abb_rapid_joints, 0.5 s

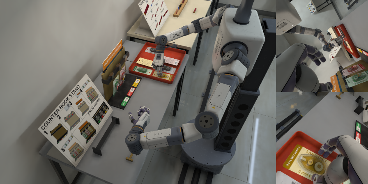R joints 30 44 -51 98 83 -66 -45, 430 -142 43, -17 2 -99, 15 99 0, 48, tips 15 16 125, 23 78 125, 6 79 126, -10 40 66, -22 39 59. L joints 39 66 -51 59 -23 98 -12, 507 396 217, 61 -77 -18, 78 62 0, 49, tips 15 -15 124, 24 -79 125, 6 -80 125, -10 -40 66, -22 -39 60. Torso joints 737. Base. Camera 343 1162 1182, 14 -68 -72, -98 -19 0
T_ROB_R: MoveAbsJ [30.5,43.7,-50.9,98.2,83.1,-66.1,-45.4], vmax, fine, tool0;
T_ROB_R: g_MoveTo 47.7;
T_ROB_R: Set_thumb [14.6,15.6,124.6];
T_ROB_R: Set_index [23.4,78.1,125.2];
T_ROB_R: Set_middle [6.3,78.6,125.5];
T_ROB_R: Set_ring [-9.9,40.3,66.0];
T_ROB_R: Set_little [-21.5,39.4,59.4];
T_ROB_L: MoveAbsJ [39.0,65.6,-50.8,59.0,-23.0,97.7,-12.5], vmax, fine, tool0;
T_ROB_L: g_MoveTo 49.4;
T_ROB_L: Set_thumb [14.6,-14.9,124.4];
T_ROB_L: Set_index [24.2,-79.0,124.9];
T_ROB_L: Set_middle [5.9,-79.6,125.0];
T_ROB_L: Set_ring [-10.2,-40.4,66.0];
T_ROB_L: Set_little [-21.7,-39.1,59.8];
Set_torso [736.8];
Set_base [0.0,0.0,0.0];

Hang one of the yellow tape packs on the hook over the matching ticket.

T_ROB_R: MoveAbsJ [28.9,42.8,-51.6,96.0,82.3,-64.3,-47.5], vmax, fine, tool0;
T_ROB_R: g_MoveTo 47.6;
T_ROB_R: Set_thumb [14.6,15.3,124.6];
T_ROB_R: Set_index [23.6,78.6,125.9];
T_ROB_R: Set_middle [6.3,78.7,125.6];
T_ROB_R: Set_ring [-9.9,40.3,66.1];
T_ROB_R: Set_little [-21.4,39.4,59.5];
T_ROB_L: MoveAbsJ [39.0,65.5,-50.8,59.0,-23.0,97.7,-12.4], vmax, fine, tool0;
T_ROB_L: g_MoveTo 49.5;
T_ROB_L: Set_thumb [14.7,-14.8,124.4];
T_ROB_L: Set_ring [-10.3,-40.3,65.6];
T_ROB_L: Set_little [-21.5,-39.1,59.9];
